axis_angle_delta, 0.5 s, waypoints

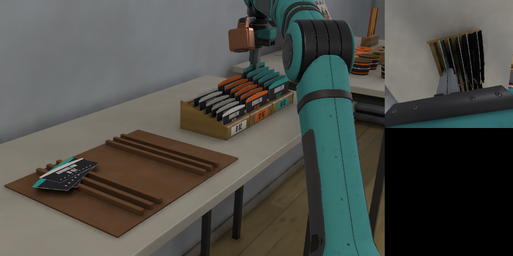R 584 -734 110, 0 0 -100, -100 6 0, 0. Camera 16 602 430, 48 -81 -34, -86 -51 2

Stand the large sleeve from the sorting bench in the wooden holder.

position: 0.0 0.0 -0.6; rotation: 0.35 -0.43 -0.83 0.5; gripper: 1.0
